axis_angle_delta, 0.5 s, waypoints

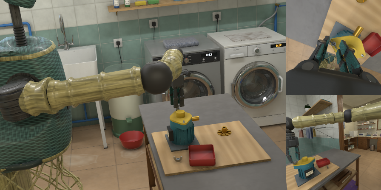R 662 214 192, 0 0 -100, 31 -95 0, 32. Camera 630 -1586 934, -7 93 -36, 100 4 -9

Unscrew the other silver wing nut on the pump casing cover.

position: 0.0 0.0 0.1; rotation: 0.00 0.00 -1.00 58.1
